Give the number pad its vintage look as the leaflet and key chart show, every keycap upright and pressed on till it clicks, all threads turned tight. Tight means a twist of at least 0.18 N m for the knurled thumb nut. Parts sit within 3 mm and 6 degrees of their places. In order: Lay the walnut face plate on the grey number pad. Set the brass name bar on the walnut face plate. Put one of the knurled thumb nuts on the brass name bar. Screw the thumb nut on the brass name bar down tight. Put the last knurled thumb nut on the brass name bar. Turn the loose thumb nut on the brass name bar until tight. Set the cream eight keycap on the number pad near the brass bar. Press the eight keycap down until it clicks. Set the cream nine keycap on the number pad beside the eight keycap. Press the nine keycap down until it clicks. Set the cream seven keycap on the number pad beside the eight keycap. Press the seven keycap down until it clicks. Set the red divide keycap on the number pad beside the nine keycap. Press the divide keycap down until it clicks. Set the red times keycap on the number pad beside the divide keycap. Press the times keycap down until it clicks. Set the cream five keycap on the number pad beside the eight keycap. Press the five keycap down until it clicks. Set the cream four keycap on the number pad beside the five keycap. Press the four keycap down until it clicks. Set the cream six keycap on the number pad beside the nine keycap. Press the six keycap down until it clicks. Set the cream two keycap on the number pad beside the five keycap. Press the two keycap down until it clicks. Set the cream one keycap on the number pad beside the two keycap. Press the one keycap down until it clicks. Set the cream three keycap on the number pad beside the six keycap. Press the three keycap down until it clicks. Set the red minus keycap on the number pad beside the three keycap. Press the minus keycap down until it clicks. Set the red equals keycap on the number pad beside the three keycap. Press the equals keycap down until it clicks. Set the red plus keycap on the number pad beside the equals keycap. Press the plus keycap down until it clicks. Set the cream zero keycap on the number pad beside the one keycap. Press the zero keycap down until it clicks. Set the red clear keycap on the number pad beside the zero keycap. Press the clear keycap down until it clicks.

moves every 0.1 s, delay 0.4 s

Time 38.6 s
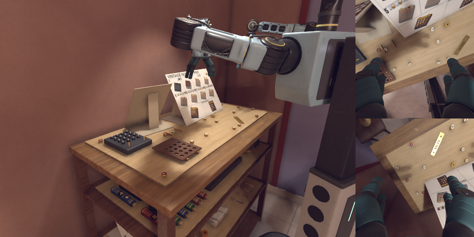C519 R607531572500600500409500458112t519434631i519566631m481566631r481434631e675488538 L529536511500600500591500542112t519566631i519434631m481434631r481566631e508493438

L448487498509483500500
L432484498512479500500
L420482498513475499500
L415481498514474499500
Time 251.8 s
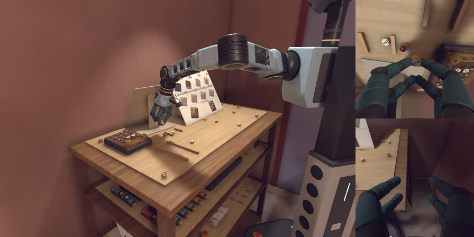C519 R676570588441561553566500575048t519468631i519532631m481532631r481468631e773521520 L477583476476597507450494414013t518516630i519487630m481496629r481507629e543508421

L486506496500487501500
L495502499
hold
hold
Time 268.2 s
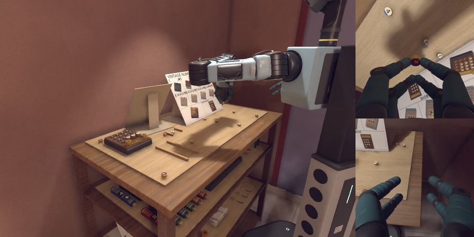C519 R657570585435561546557500582048t519468631i519532631m481532631r481468631e761521527 L564574535497599515401500483013t519516630i519487631m481496631r481507631e523528463

hold
hold
hold
hold
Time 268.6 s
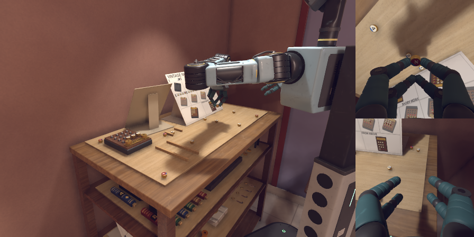C519 R641570579431561540550499587048t519468631i519532631m481532631r481468631e750521532 L553574521496599515403500474013t519516630i519487631m481496631r481507631e520528446

hold
hold
L490500492500496500500
L476501483499490500500
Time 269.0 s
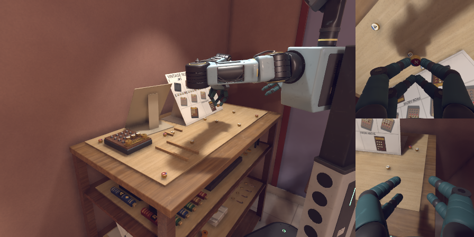C519 R642570580431561540550500587048t519468631i519532631m481532631r481468631e751521532 L554574522496599515403500475013t518516630i519487631m481496631r481507631e520528447

L458503470499484500500
L445504462499479500500
L436505456499475501500
L431505453499473501500
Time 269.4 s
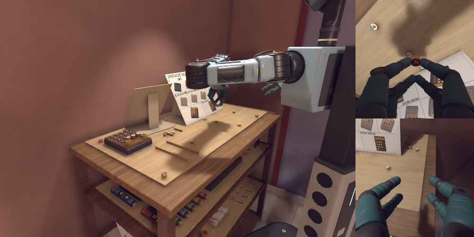C519 R642570580431561540550500587048t519468631i519532631m481532631r481468631e750521532 L552574521495599515404500473013t518516630i519487631m481496631r481507631e520528446

L429505451499472502500
L428505451499473502500
L429505451499473502500
L429505451499474502500
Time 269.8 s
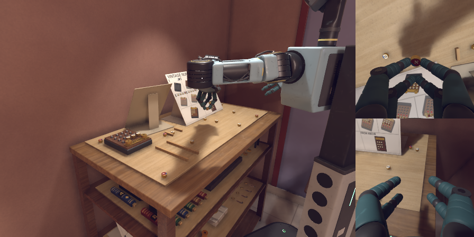C519 R642570580431561540550500587048t519468631i519532631m481532631r481468631e750521532 L534575509493599512413500451013t518516630i519487631m481496631r481507631e520525431

L429505451500474503500t501489496i499519491
L428505451500474503500i499519491e510494481
L429505451501474504500i499519491e507499487
L429505451501475504500i498519491
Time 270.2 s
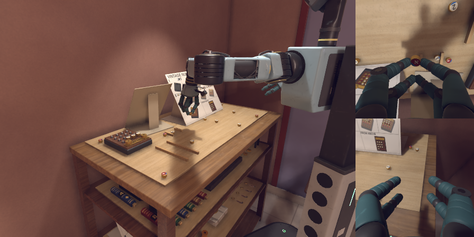C519 R642570580431561540550500587048t519468631i519532631m481532631r481468631e750521532 L513577496489599509429499429013t518516630i519487631m481496631r481507631e525519415

L429505451501475504500i498519491
L429505451501475504500i498519491
L429506452501475504500i498519491
L430507453502476504500i498519491
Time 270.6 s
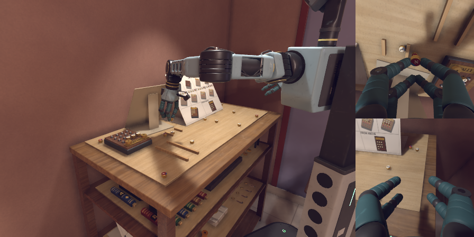C519 R642570580431561540550500587048t519468631i519532631m481532631r481468631e750521532 L486579478484599505456497410013t519516630i519487631m481496631r481507631e529517407

L433508455502477505500i498519491
L439510459502479505500i498519491
L452512468501483504500i498519491
L467513477501488503500i498519491
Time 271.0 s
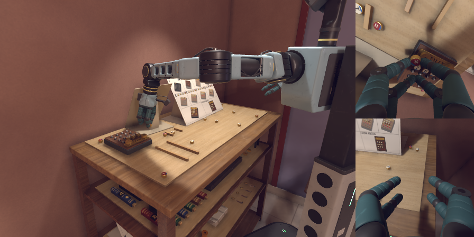C519 R642570580431561540550500587048t519468631i519532631m481532631r481468631e750521532 L463581462480598501483498401013t519516630i519487631m481496631r481507631e528517408

L482510488i498519491
Li498519491
Li498519491
L501500500i498519491
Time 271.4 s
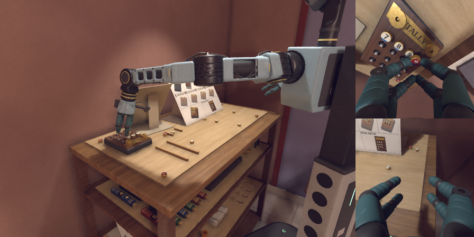C519 R642570580431561540550500587048t519468631i519532631m481532631r481468631e750521532 L443585449477597499506500400013t519516630i519487631m481496631r481507631e525520415

Li498519491
Li498519491
Li498519491
Li498519491
L502499501i498519491
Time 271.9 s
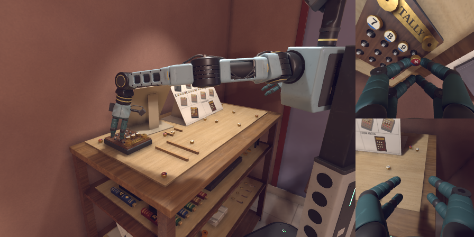C519 R642570580431561540550500587048t519468631i519532631m481532631r481468631e750521532 L440587447475597498510501400013t519516630i519487631m481496631r481507631e523522419

Li498519491
Li498519491
Li498519491
Li499519491
Li499519491
Li499519491
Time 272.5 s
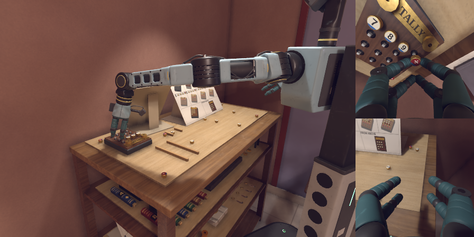C519 R642570580431561540550500587048t519468631i519532631m481532631r481468631e750521532 L440587448475597498510501400013t519516630i519487631m481496631r481507631e523522419

L501499501i499519491
L500501502i499519491
L499502502i499519491
L500504501i499520491
L501504500t500490497i499520491
L501505499i499520491
L501505499499500501500i499519490
L501506499t500488496i499518491
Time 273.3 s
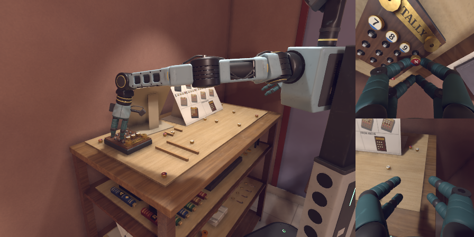C519 R642570580431561540550500587048t519468631i519532631m481532631r481468631e750521532 L440587448475597498509501400013t519516630i519487631m481496631r481507631e523523420

L501506500i499518491
L501504500500500500500i499518491
Li499518491
Li499518491
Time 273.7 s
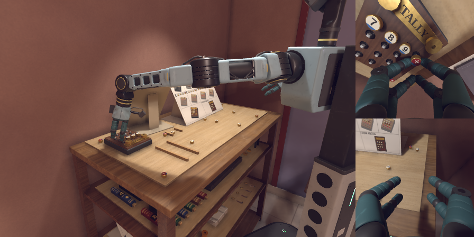C519 R642570580431561540550500587048t519468631i519532631m481532631r481468631e750521532 L439589448475597498510500400013t519517631i519488630m481496631r481507631e523523420

Li499518491
Li499518491
Lt500491497i499513494m500514493r500486493
L502498499t500497499i500505498m500505498r500495498
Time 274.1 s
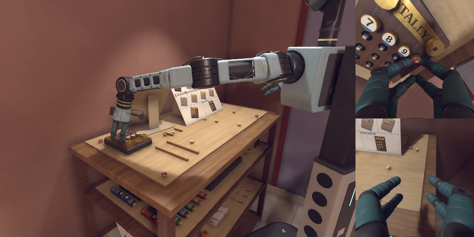C519 R642570580431561540550500587048t519468631i519532631m481532631r481468631e750521532 L439591448475597498510500400013t519517631i519488630m481496631r481507631e523523421

Lt500501500i500499500m500499500r500501500
L502497499t500503500i500497500m500497500r500503500
L501497500t500505500i500495500m500495500r500505500
L501495500t500509500i500491500m500484500r500512500
L501493500t500506500i500493500r500512500
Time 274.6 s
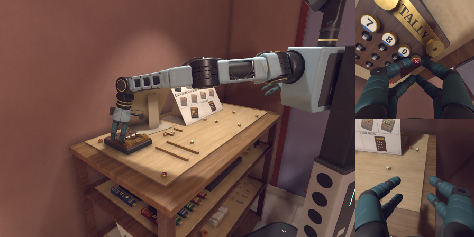C519 R642570580431561540550500587048t519468631i519532631m481532631r481468631e750521532 L439591448475597498510500400014t519517631i519487630m481496631r481508631e523523421

L501489501t499500500i500496500
L501486503
L501488508t500497500
L500492513
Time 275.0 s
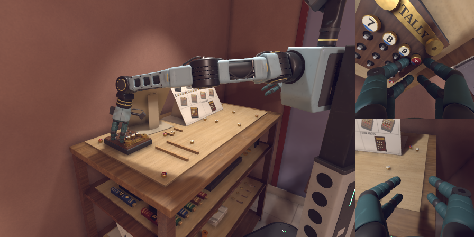C519 R642570580431561540550500587048t519468631i519532631m481532631r481468631e750521532 L439590448475597498510500400027t519524631i519481631m481487631r481515631e523523420

L500496514m500499500
L500499513
L500501507
L501504503
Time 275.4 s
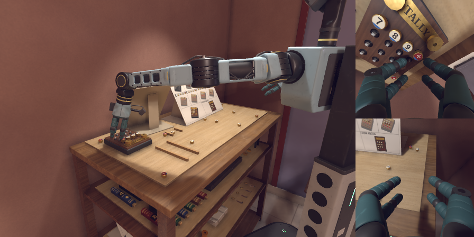C519 R642570580431561540550500587048t519468631i519532631m481532631r481468631e750521532 L439587450475597498510500400028t518523631i519478631m481479631r481522631e523523420

L500510500
L500516499
L499515499
L499512500t500501501
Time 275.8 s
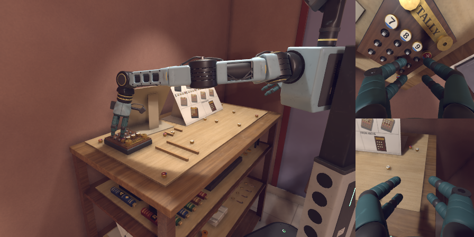C519 R642570580431561540550500587048t519468631i519532631m481532631r481468631e750521532 L439587454475597497510500400028t519522631i519478631m481478631r481522631e522524423

L499497501t500502502
L499483501
L499481500t501503502
L501484499t501501501
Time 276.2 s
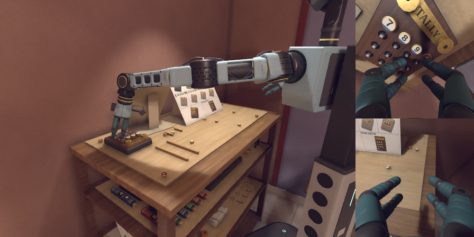C519 R643570580431560540550500587048t519468631i519532631m481532631r481468631e750521532 L439588453475597497510500400026t518520629i519478631m481478631r481522631e521525425

hold
Lt500499500
hold
hold
